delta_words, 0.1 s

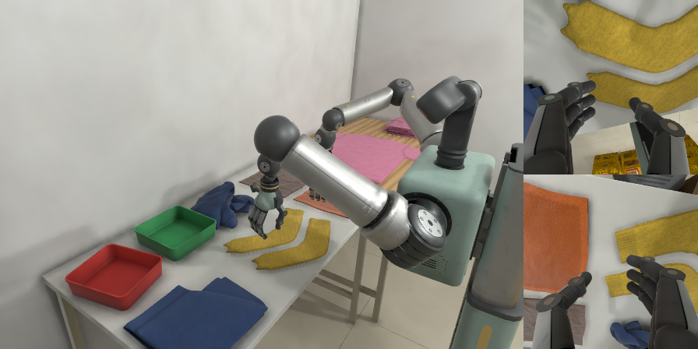R 231 651 1264, -1 100 1, -39 1 -92, 52, tips 0 -38 145, 23 32 146, 0 32 146, -23 32 146. L 23 650 1012, 0 100 0, 84 0 54, 50, tips 0 37 145, 23 -30 146, 0 -31 147, -23 -31 147. Base. Camera 764, 0 41 91, 100 0 0

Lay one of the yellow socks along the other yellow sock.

R left 4 down 7 near 19 ccw 2 close 4t500505500i500500500m500500500r500500500 L right 1 down 8 near 9 cw 3 close 2t500499501i500499500m500500500r500500500
